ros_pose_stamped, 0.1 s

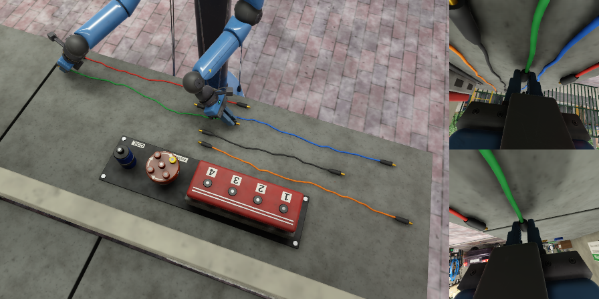R 374 -487 38, -2 -64 -77, 100 -7 3, 16. L 401 244 34, 2 65 -76, -100 1 -2, 16. Base. Camera 956 360 1007, -40 -10 -91, -30 95 3
right_pose: {position: {x: 0.3741, y: -0.4873, z: 0.0383}, orientation: {x: 0.690, y: 0.639, z: -0.240, w: 0.241}}
right_gripper: {position: 0.0159}
left_pose: {position: {x: 0.4013, y: 0.2441, z: 0.0342}, orientation: {x: -0.662, y: 0.665, z: 0.235, w: 0.252}}
left_gripper: {position: 0.0158}
base: {forward: 0.0000, left: 0.0000, turn_left: 0.000}

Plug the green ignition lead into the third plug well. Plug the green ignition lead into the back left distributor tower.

right_pose: {position: {x: 0.3744, y: -0.4707, z: 0.0676}, orientation: {x: 0.727, y: 0.617, z: -0.203, w: 0.222}}
right_gripper: {position: 0.0001}
left_pose: {position: {x: 0.4005, y: 0.2473, z: 0.0594}, orientation: {x: -0.692, y: 0.650, z: 0.207, w: 0.236}}
left_gripper: {position: 0.0000}
base: {forward: -0.0001, left: 0.0000, turn_left: 0.000}
